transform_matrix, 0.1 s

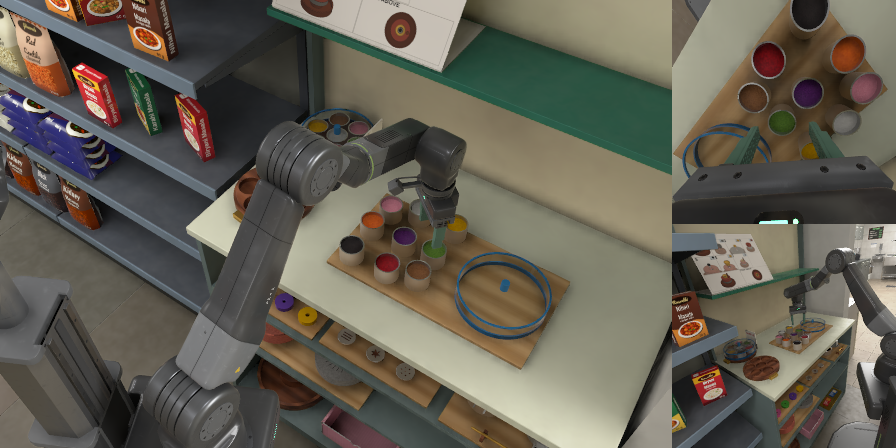R 444 482 120, 0 0 -100, -36 93 0, 70. Base. Camera 361 -458 1200, -8 65 -75, 99 12 0
matrix: -0.934 -0.357 0.005 0.444 -0.357 0.934 -0.001 0.482 -0.004 -0.002 -1.000 0.120; gripper: 0.070
base: 0.000 0.000 0.000

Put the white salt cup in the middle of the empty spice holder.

matrix: -0.921 -0.389 0.004 0.437 -0.389 0.921 -0.002 0.534 -0.003 -0.003 -1.000 0.110
